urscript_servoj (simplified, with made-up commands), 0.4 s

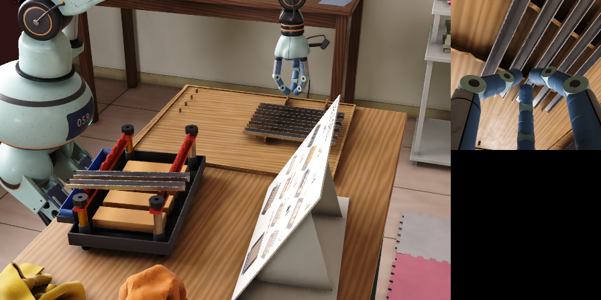R joints -10 47 54 -8 66 101, 642 85 888, 7 -9 -99, 2 -100 9, 11, tips 0 -13 146, 12 6 146, -12 7 147. Torso joints 211. Base. Camera 997 -1479 1585, -29 83 -48, 95 33 -1
servoj([-0.1681, 0.8182, 0.9471, -0.1433, 1.1521, 1.7626])
rq_move(235)
set_thumb([0.000, -0.013, 0.146])
set_index([0.012, 0.006, 0.146])
set_middle([-0.012, 0.007, 0.147])
set_torso([0.211])
set_base([0.000, 0.000, 0.0000])

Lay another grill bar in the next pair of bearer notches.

servoj([-0.2277, 0.9597, 0.7384, -0.1461, 1.2336, 1.8121])
set_index([0.011, 0.006, 0.146])
set_middle([-0.012, 0.007, 0.146])
